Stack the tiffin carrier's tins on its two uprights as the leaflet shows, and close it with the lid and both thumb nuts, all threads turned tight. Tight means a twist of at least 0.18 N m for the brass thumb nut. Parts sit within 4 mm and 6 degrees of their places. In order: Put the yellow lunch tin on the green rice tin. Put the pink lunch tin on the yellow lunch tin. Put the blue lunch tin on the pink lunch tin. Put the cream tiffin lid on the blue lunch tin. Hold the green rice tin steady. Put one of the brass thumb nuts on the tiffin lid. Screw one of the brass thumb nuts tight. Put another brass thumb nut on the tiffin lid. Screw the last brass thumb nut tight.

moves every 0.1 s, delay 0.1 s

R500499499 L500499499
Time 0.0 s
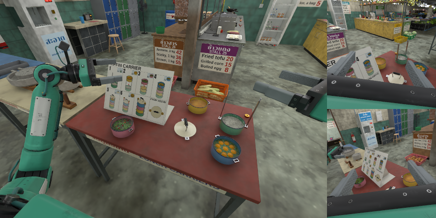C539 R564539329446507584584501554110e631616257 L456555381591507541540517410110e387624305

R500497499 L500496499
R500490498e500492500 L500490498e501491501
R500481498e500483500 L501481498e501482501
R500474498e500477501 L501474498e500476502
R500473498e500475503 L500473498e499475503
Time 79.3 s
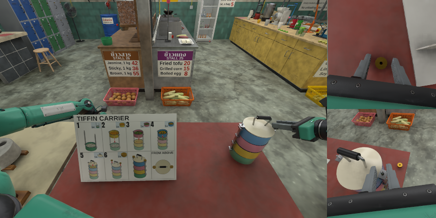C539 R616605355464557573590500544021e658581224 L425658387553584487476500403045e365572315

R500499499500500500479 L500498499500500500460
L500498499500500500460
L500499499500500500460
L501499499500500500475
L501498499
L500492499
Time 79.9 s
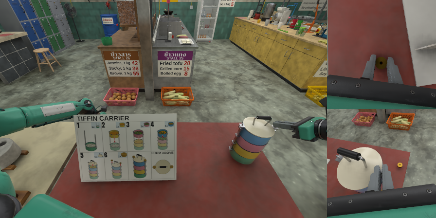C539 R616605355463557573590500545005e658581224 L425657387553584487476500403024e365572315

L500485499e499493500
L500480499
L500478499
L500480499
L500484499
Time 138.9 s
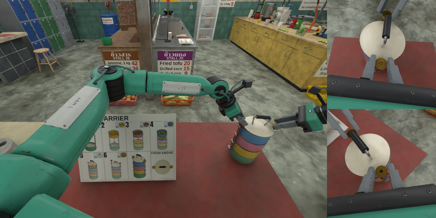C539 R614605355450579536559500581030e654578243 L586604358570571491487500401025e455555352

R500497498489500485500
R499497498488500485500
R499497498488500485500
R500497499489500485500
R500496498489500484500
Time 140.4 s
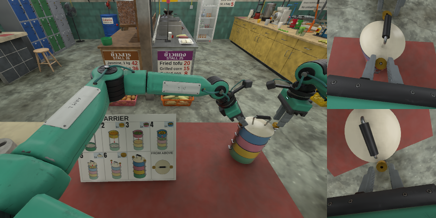C539 R616601354500600500504500600030e645562266 L586604358570571491487500401025e456555352

R499498499500449500500
R499498499501449500500
R499499499501449500500
R499499499500448500500
R498499500500449499500
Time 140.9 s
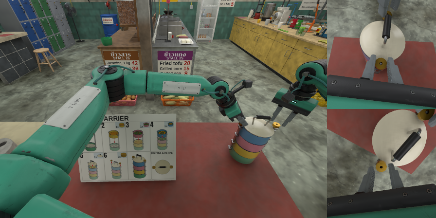C539 R616601353499600500416500554030e645562266 L586604358570571491487500401025e456555352

R498502500501457499500
R499508499501472500500
R499511499500486500500
R499510499500495500500
R499506499
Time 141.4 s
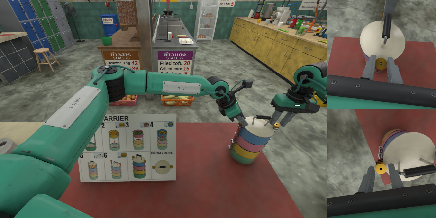C539 R616605354500600500401500511030e646564265 L586604358570571491487500401025e456555352

R499502499
hold
R498499499500500500470
hold
hold
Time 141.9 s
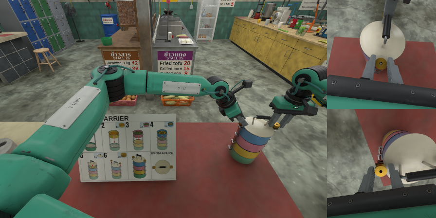C539 R616606353500600500401500511025e646564265 L586604358570571491487500401025e456555352

hold
R498499500500503500500
R498499500500516500500
R498499500500531500500
R498499500500544500500
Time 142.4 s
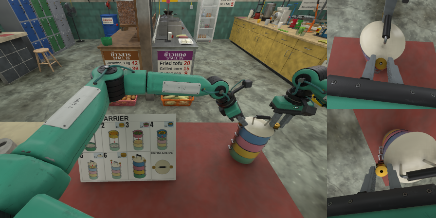C539 R616606353500600500403500526024e646564265 L586604358570571491487500401025e456555352

R498499500499552500500
R498499500499555500500e498499503
R498499500500556500500
R498499499500556500500
R498499499500556500500
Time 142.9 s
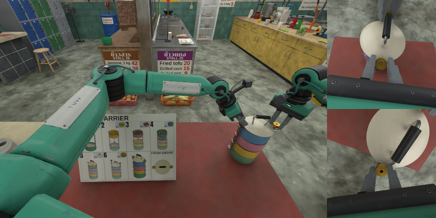C539 R616606354500600500467500594024e646564265 L586604358570571491487500401025e456555352

R498499499499555500500
R498499499499555501500
R498499499500556501500
R498499499500555500500
R498499499499555500500
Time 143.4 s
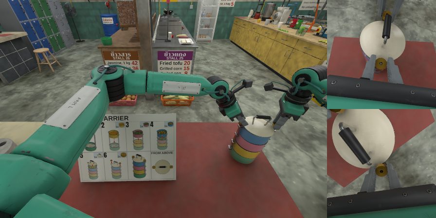C539 R616606353500600501564499577024e645565265 L586604358570571491487500401025e456555352

R498499499499555501500
R498499499500555501500
R498499499499556501500
R498499499499556501500
R497499499500555500500
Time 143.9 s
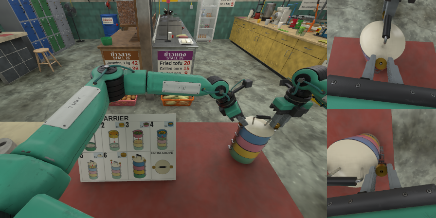C539 R616606354500600500599500485024e645567266 L586604358570571491487500401025e456555352

R497499499500555500500e499500501
R497499499500555501500
R497499499499555501500
R497499499499556501500
R497499499500556501500
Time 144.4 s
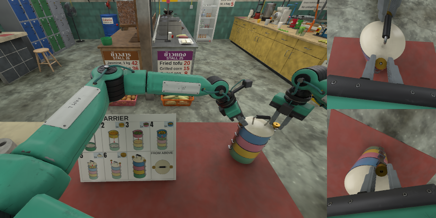C539 R616606353500600500539500408024e645568266 L586604358570571491487500401025e455555352

R497499499500555500500
R497499499499555501500
R497499499500554501500
R497499500500548500500
R497499500499540501500
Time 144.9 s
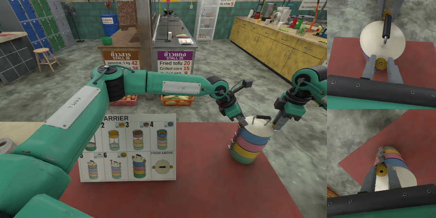C539 R616606353500600500443500418024e645569266 L586604358570571491487500401025e455555352

R497499500500524501500
hold
hold
hold
R497499499500499500510
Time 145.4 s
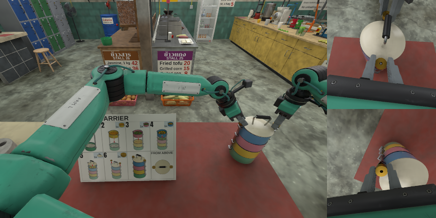C539 R616606353500600500422500438024e645570266 L586604358570571491487500401025e455555352

R497499500500499500506
hold
R499499499
R499494499500497500500
R499484499500492500500
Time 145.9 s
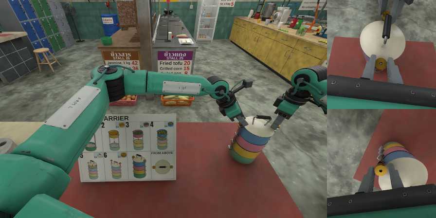C539 R616605353500600500424500435030e644570266 L586604358570571491487500401025e456555352

R499482499500479500500
R499489499500462500500
R499497499500451500500
R499499499500447500500
R499499499501447500500
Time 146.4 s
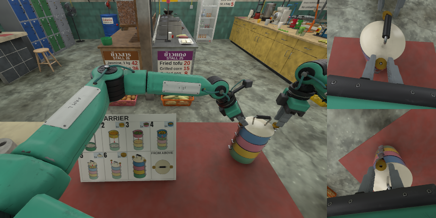C539 R616601353500600499482499402030e645567266 L586604358570571491487500401025e456555352

R499498500501446500500
R499498500501446500500
R499499499501447500500
R499499499500447500500
R499499499500447499500
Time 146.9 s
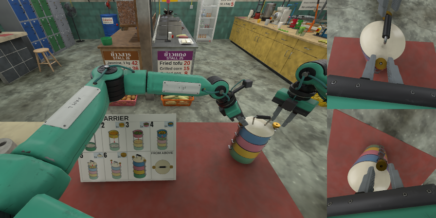C539 R616601353500600499579500438030e645566266 L586604358570571491487500401025e456555352

R498499500501447500500
R499499499501447500500
R499499499501446500500
R499499499500446500500
R499498499500447500500
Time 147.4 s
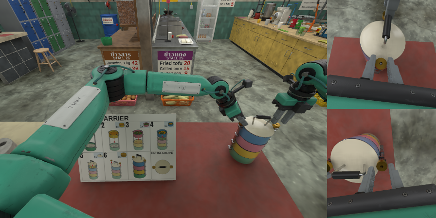C539 R616601353500600500595500532030e645565266 L586604358570571491487500401025e456555352

R498498499501447500500
R499499499501447500500e500494501
R499499500500447500500 Le503501500
R499498500501447500500e498498504
R498498499501447500500
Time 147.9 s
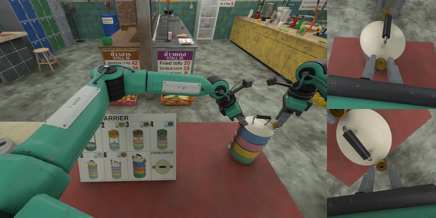C539 R616601354500600500535500594030e645563266 L586604358570571491487500401025e456555352

R499500498500446499500
R499498499500446499500
R499499499500447500500
R499499500501447500500
R499499500501447500500
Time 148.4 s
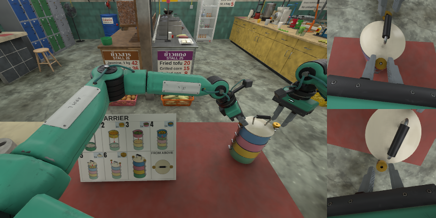C539 R616601353500600500441500581030e646562265 L586604358570571491487500401025e456555352

R498499499500447500500
R499498499500447500500
R499498499500446500500
R499502499500455500500
R499509499501471499500
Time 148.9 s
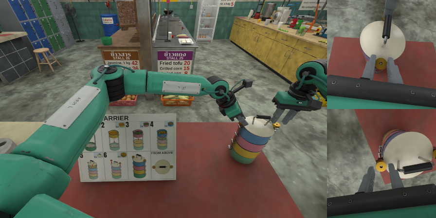C539 R616601353499600500400499499030e646562265 L586604358570571491487500401025e456555352

R499512500501486499500
R499510499500495500500
R498506499
hold
hold
